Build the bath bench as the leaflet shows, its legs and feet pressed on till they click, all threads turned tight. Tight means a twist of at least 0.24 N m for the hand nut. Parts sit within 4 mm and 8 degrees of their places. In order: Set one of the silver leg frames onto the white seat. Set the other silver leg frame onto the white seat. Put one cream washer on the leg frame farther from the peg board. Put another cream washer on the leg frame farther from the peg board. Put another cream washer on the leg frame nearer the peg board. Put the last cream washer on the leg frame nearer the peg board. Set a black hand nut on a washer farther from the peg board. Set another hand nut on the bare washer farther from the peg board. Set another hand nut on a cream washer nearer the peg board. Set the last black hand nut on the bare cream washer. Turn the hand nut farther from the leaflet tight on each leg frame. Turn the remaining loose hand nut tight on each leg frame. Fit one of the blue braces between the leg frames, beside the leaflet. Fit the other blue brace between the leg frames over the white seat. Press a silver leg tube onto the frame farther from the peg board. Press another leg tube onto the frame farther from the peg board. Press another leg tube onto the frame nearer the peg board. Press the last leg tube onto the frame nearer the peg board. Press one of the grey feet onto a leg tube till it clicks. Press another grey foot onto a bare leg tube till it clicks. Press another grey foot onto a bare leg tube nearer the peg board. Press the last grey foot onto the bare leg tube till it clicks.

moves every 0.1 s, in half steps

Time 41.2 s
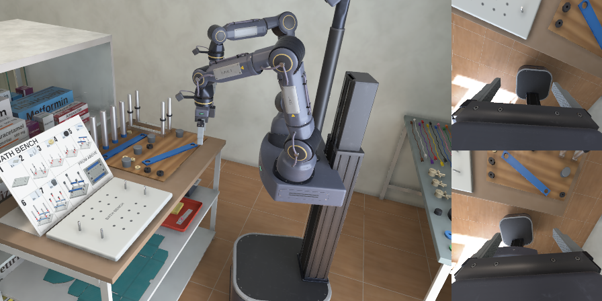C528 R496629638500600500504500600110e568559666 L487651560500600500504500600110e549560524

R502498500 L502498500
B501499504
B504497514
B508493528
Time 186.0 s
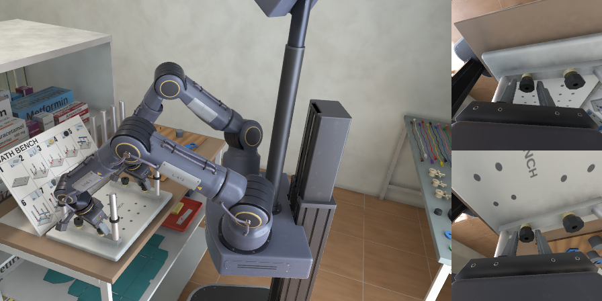C528 R435707553523592533418500557035e462587525 L411707488523592533418500557042e451600447

hold
hold
L503498500
R501498501501508501494 L503498500500508500500
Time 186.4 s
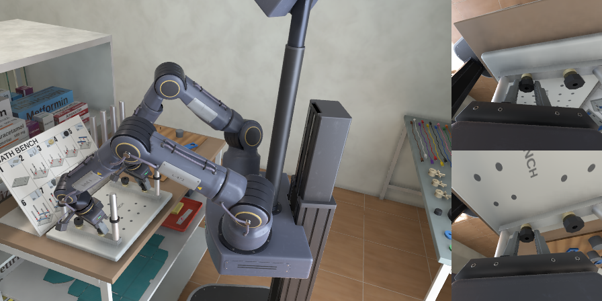C528 R435707553523592533418500557031e462587525 L411707488523592533418500557031e451600447

R503500500501548501500 L503500500500548500494
R503500500500594500500 L504500499499594501500
R503500500500616500500e470526535 L501500499500616500500
R503500500501622501500 L501500499500622500500
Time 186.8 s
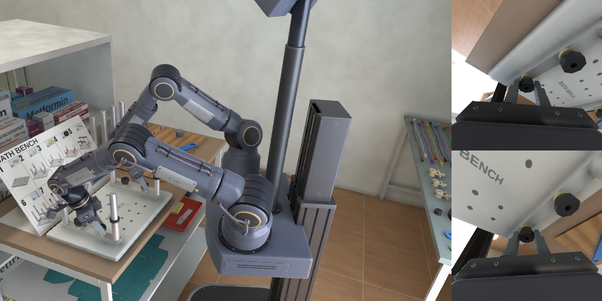C528 R435707553538592513468500595030e458590530 L412707487538592513468500595031e448607453

R503500497501622501500 L503500497500622500500
R503500497500624500500 L503500497500624500500
R501500499500624500500e495502544 L500500497500622500500
R501500499500624500500 L500500497500622500500
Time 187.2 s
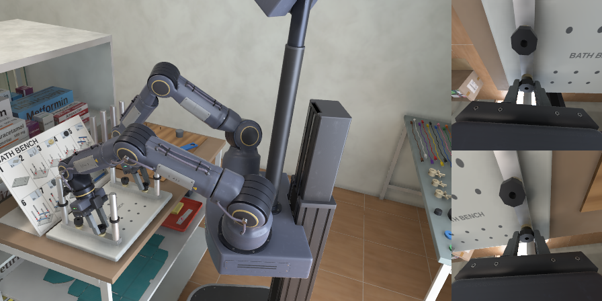C528 R435707552534592479553500585030e456591539 L411707487534592479552500585031e448612464

R500500497500622500500 L500500497500622500500
R499500499500624500500 L499500499500624500500
R499500499500624500500e517476526 L499500499500624500500
R499500499500616500500 L497500500500616500500
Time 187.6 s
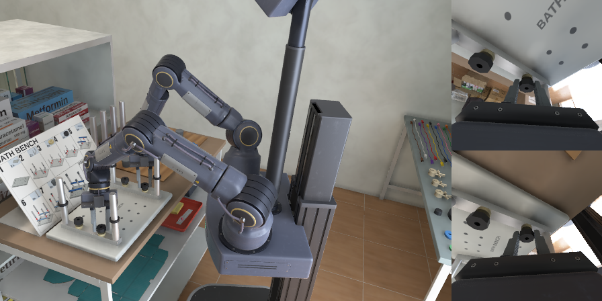C528 R434707552505592460599501514030e459587547 L411707486505592460599501513031e453605469

R500500500501574499500 L500500500501572499500
L500500500501526499500
hold
L500500500500500500500
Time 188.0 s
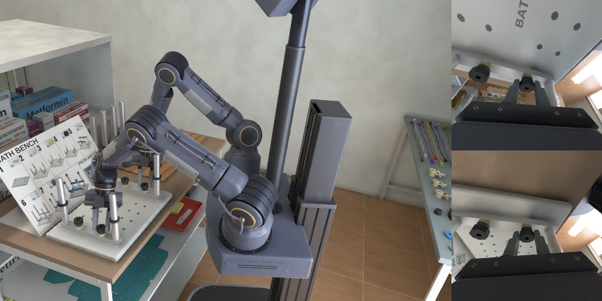C528 R434707552497592460600500492030e461584548 L411707486496592460600500492031e455601469

R501500501500500500510 L500500500500500500510
R501500501500496500506 L500498500500496500506
R503498500500486500500 L503498500500486500500
R503498500503448500500 L503498500500446500500
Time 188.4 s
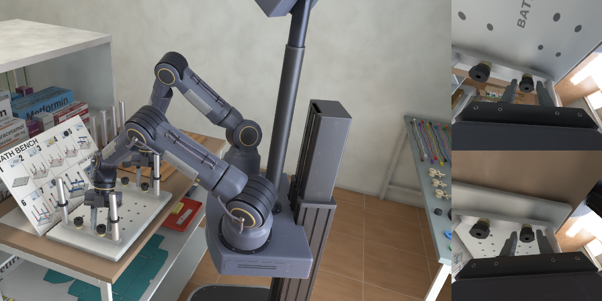C528 R434707553499592460600500499040e461585548 L411707486499592460600500499041e454602469

R504498499500406500500 L504498499501404501500
R503498497500384500500e476532470 L503498497501382501500
R506498500500378500500 L504498499500378500500
R506498500501378499500 L506498500500378500500
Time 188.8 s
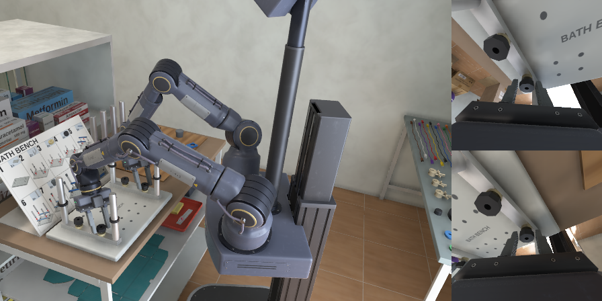C528 R435707553529592472569500572036e457589543 L411707487529592472569500572037e450610468

R504498501500380500500 L504500501500380500500
R503500500500380500500e496512450 L504500501501378501500
R503498503501380501500 L503498503501380501500
R501498501501380501500 L501496501501380501500
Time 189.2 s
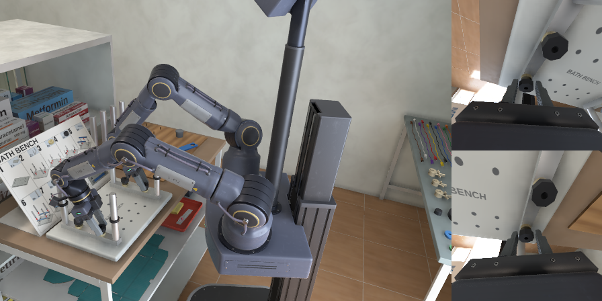C528 R435707553539592504490500600036e457591534 L411707487539592504490500600037e448611459

R501498501500378500500 L501498501500378500500
R500500503501378499500 L501500501500378500500
R500498503501388501500e527482456 L500498503500386500500
R500498500500428500500 L500498500500428500500
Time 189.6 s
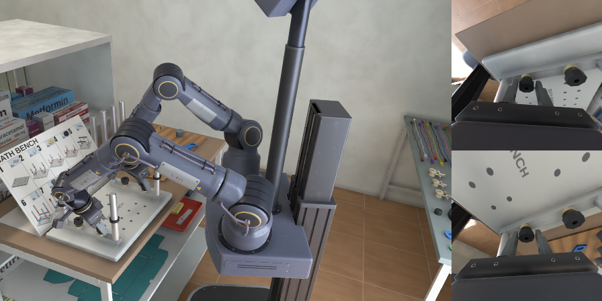C528 R435707553524592531421500561036e461588526 L411707488524592531421500561037e451601449

L503498500500472500500
R501500501500496500500 L501500501
R501500501
hold
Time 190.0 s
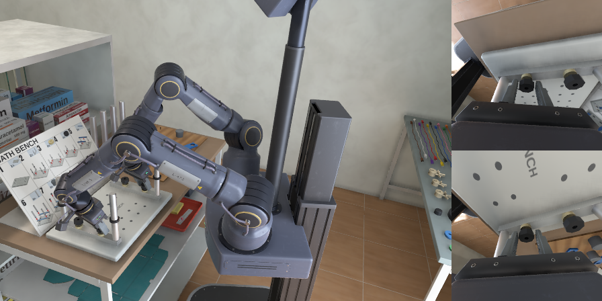C528 R435707554523592533417500556036e462587524 L411707488523592532418500557037e452600448

R501498499500502500489 L503498500501500501489
R503498500500504500500 L503498500501502501500
R503500500500514500500 L503500500500514500500
R503500500501552501500 L503500500500554500500
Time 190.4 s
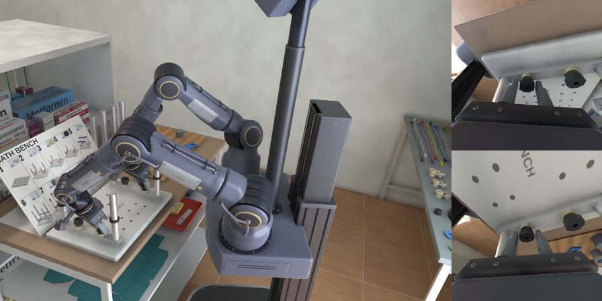C528 R435707553525592531422500563033e462587525 L411707487525592531422500563031e451600448

R503500500500594500500 L503500500500594500500
R503500500500616500500 L503500497500616500500
R503500500501620501500 L501500499500620500500
R501500499501622501494e481514544 L501498499500622500496
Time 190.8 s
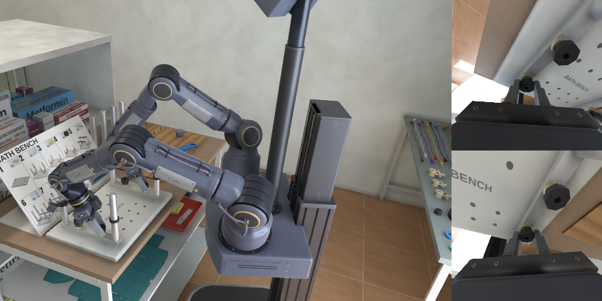C528 R435707553540592503492500600031e457591533 L412707487540592503492500600030e448610456

R501500499500620500500 L501498499500620500500
R501500499500622500500 L500498497500622500500
R501500499501622501500e502492540 L500498497500622500500
R499500499500624500500 L499498499500624500500
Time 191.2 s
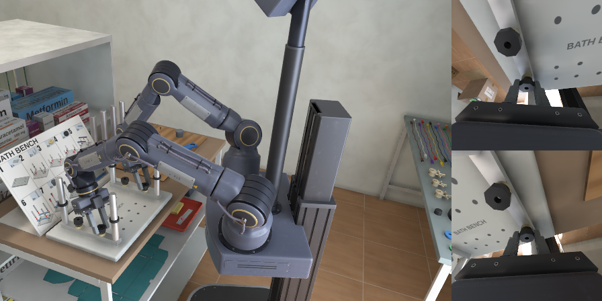C528 R435707552528592472570500571031e456590542 L411707486528592472570500571030e449611466

R499500499500622500500 L499498499500622500500
R499500499500622500500e518474527 L499498499500622500500
R500500500500612500500 L499498501501614499500
R500500500501574499500 L501498501501576499500
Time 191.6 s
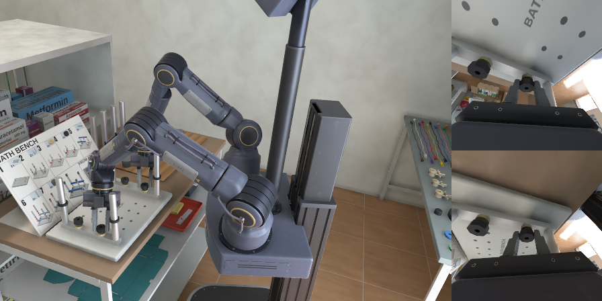C528 R434707552498592460600500497031e460585548 L411708486499592460600500497030e454603470

R501500501501528499500 L501498501500530500500
hold
R501500501500500500500
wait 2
R501498499500500500500
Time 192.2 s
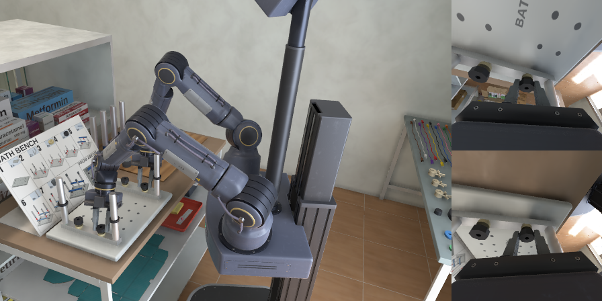C528 R434707552497592460600500491031e461584549 L411708486496592460600500492030e455601470

hold
hold
hold
R503498500500496500510 L501498501500498500510
R503498500500484500506 L501498501500488500507
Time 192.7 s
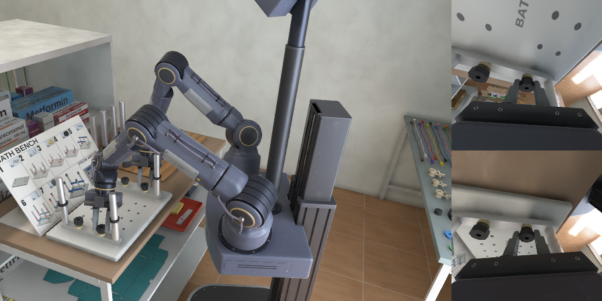C528 R434707552497592460600500492031e461584549 L411708486497591460600500493030e455601470

R503498500500446500500 L503498500500448500500
R503498500501406501500 L503498500501406501500
R504500501501384501500e476530470 L504500499501384501500
R506498500501380499500 L504500499501380501500
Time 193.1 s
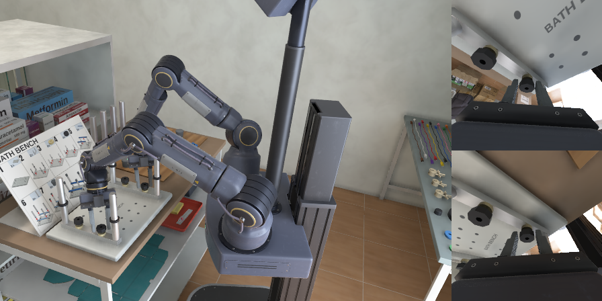C528 R434707553518592464589501546037e458588546 L411707487518592464589501546037e452607470

R506498500501378499500 L506498500500378500500
R503498500500380500500 L506498500501378499500
R504500501500380500500e498512455 L504498501501380501500
R503498503500380500500 L503498500501380501500
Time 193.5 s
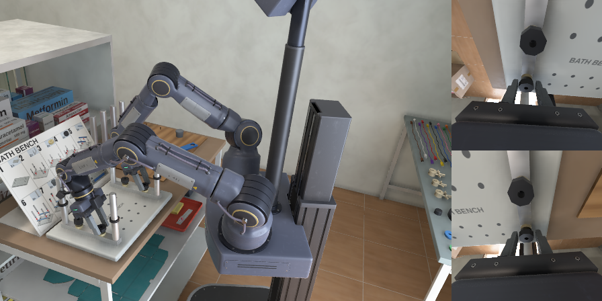C528 R435707553539592491522500598037e456591538 L412707487539592491522500598037e448611462

R501498501500380500500 L501498501500380500500
R500498503501378501500 L501498501500378500500
R501498501501382501500e523484449 L501500504500382500500
R501498501500390500500 L500498500501388501500
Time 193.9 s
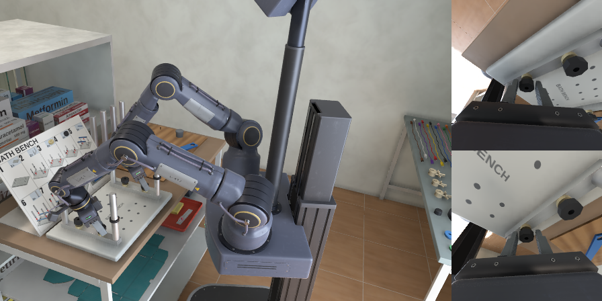C528 R435707553531592524439500579037e460589528 L411707488532592524440500580037e450604451

R500498500501430499500 L500498500501428501500
R500498500500470500500 L501498499500470500500
hold
hold
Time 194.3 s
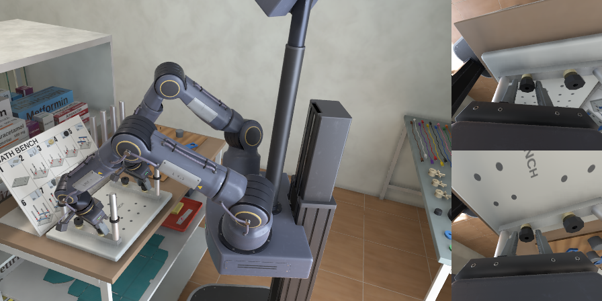C528 R435707554522592533417500556037e462587525 L411707487522592533417500556037e452600448

R503500500501504501489 L501498501500504500490
R503500500501514501500 L503498500500514500500
R503500500500554500500 L503500500500554500500
R503498500500596500500 L503500500500594500500
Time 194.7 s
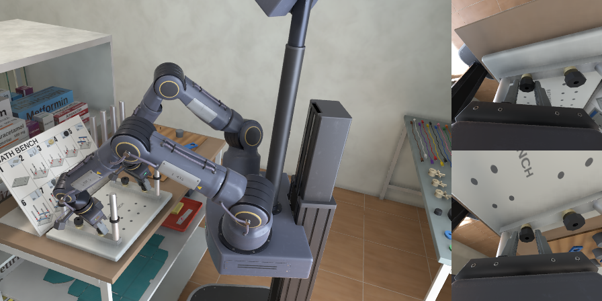C528 R435707553527592529427499568031e461588526 L411707487527592529427500569030e451602449

R503500500500618500500 L503500500500616500500
R503500500500620500500e477522542 L503500500500622500500
R503500497500622500494 L503500497500622500495
R503500497500624500500 L501500499500624500500
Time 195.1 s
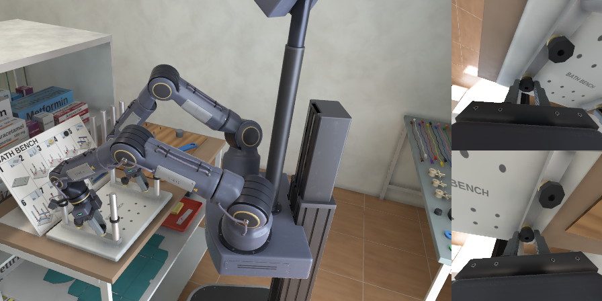C528 R435707553540592499503500600031e457592535 L412707487540592498503501600029e448611459

R501500499500622500500 L500500497501622501500
R500500497500620500500e501492541 L500500497501620501500
R500500497500624500500 L500500497500624500500
R500500497500622500500 L499500499500622500500
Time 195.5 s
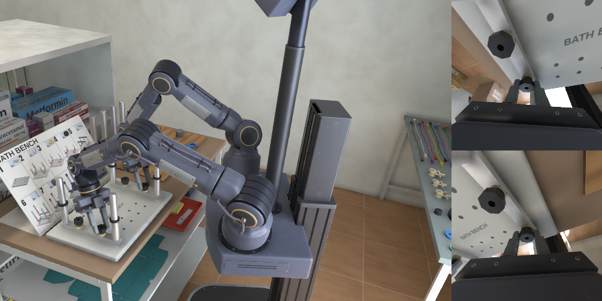C528 R435707552528592472570500571031e457589544 L411707486528592472570501571029e451609468

R499500499500622500500e518474527 L499500499501622499500
R499500499500614500500 L497498500500614497500
R500500500500574500500 L500498500499574499500
L501498501500530500500
